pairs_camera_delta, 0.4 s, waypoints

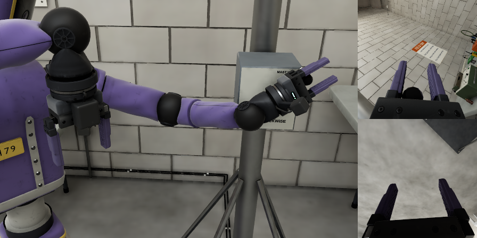R -149 45 546, 0 89 45, 76 -29 57, 68. L 301 -97 722, 85 -51 -14, 52 78 35, 34. Camera 1414, 0 -89 -45

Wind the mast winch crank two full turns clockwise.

R: position x=+3 y=-1 z=+1 rotation rx=-0.1 ry=-0.1 rz=+0.1 | L: position x=+23 y=+58 z=+30 rotation rx=-0.1 ry=+0.9 rz=-0.1 grip=-3
